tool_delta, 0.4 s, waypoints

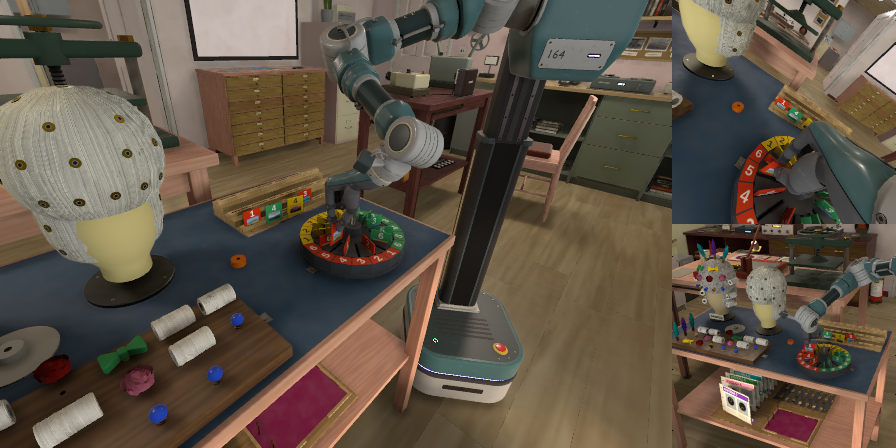R 12 319 555, -15 99 -4, -74 -9 66, 0, tips 15 39 124, 17 52 125, 6 46 63, -10 43 56, -22 42 51. Base. Camera 414, 2 50 87, 100 -4 0

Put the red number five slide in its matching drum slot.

R499498509500498504500t501510497i501490496m500499500r500499500l500500500 B500500500
